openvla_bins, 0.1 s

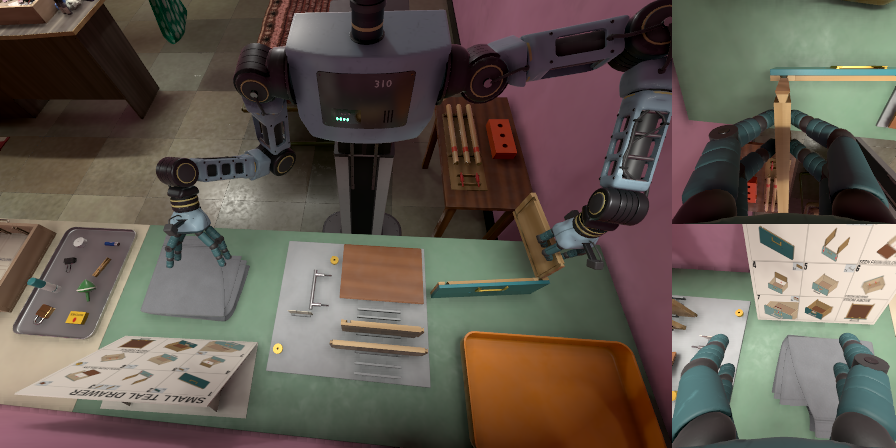R -346 88 758, 5 93 37, -100 3 5, 112, tips 19 -66 131, 19 66 131, -19 66 131, -19 -66 131. L 557 68 773, 8 46 88, -100 5 6, 7, tips 19 11 130, 19 -13 131, -19 -12 131, -19 11 130. Base. Camera 947, -6 -47 -88

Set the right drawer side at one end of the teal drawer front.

128 128 128 128 128 128 255 128 128 128 128 128 128 128 128 128 128 128 128 128 129 130 128 128 128 0 128 128 128 128 128 128 128 128 128 128 128 128 128 128 128
